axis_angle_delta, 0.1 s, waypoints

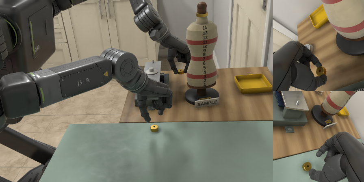R 491 -226 54, 0 0 -100, 72 70 0, 18, tips 15 24 125, 15 70 126, 7 43 74, -10 41 66, -22 39 59. L 572 60 52, 0 1 -100, -100 -10 0, 8, tips 15 -31 125, 15 -63 125, 6 -45 63, -10 -43 57, -22 -42 51. Base. Camera 560 -923 518, -14 87 -48, 99 10 -10

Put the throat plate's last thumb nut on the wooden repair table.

right position: 0.0 0.0 0.0; gripper: 1.8; thumb: 0.0 0.0 0.0; index: 0.0 0.1 0.0; middle: 0.0 0.0 0.0; ring: 0.0 0.0 -0.1; little: 0.0 0.0 -0.1
left position: 1.1 -0.1 -2.6; rotation: -0.06 -0.04 -1.00 5.8; gripper: 0.0; thumb: 0.1 -1.5 -0.4; index: 0.2 1.4 -0.4; ring: 0.0 0.0 0.0; little: 0.1 0.1 0.1
base: 0.0 0.0 0.0
